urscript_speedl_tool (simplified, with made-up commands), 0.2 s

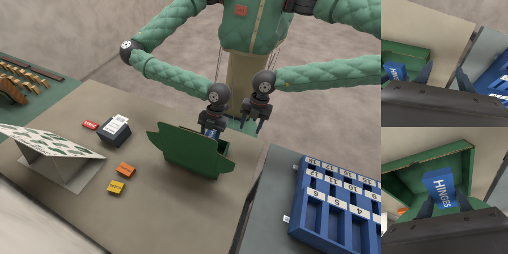R 54 649 456, -16 93 -34, 90 0 -43, 49. L 230 620 496, -9 98 -20, 91 0 -42, 56. Base. Camera 781, -3 77 63, 100 3 0

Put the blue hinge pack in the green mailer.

right: speedl(in_tool([0.005, 0.049, 0.039, -0.02, 0.00, -0.06]), a=5)
right: rq_move(152)
left: speedl(in_tool([0.000, 0.000, 0.000, 0.00, 0.00, 0.00]), a=5)
left: rq_move(124)
set_base([0.000, 0.000, 0.00])
